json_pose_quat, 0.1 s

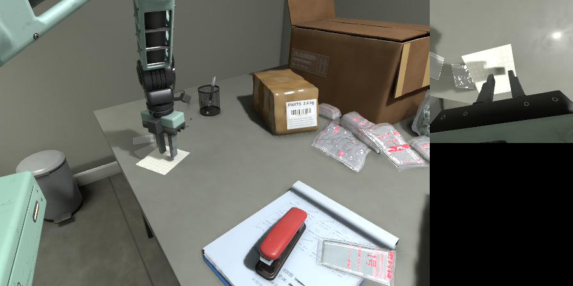R 518 314 33, 0 0 -100, 60 -80 0, 30. Camera 413 -332 443, 31 79 -52, 92 -39 -5
{"arm": {"position": [0.518, 0.314, 0.033], "rotation": [0.000, 0.949, 0.316, -0.001], "gripper": 0.030}}

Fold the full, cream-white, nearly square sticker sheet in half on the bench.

{"arm": {"position": [0.518, 0.314, 0.029], "rotation": [0.000, 0.948, 0.318, -0.001]}}
